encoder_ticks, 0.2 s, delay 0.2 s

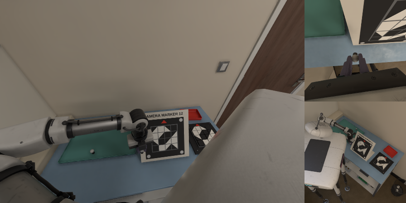R joints -33 108 88 142 -103 -77 -84, 475 -189 154, 0 0 -100, -40 -92 0, 20. Torso joints 657. Base. Head -40 37. Camera 236 -56 663, 61 -52 -60, -65 -76 0
1669,3278,3051,3660,880,1172,1097,20,657,0,0,2048,1588,2468

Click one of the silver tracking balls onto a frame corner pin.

1940,3267,3054,3621,882,1156,870,0,657,0,0,2048,1588,2468
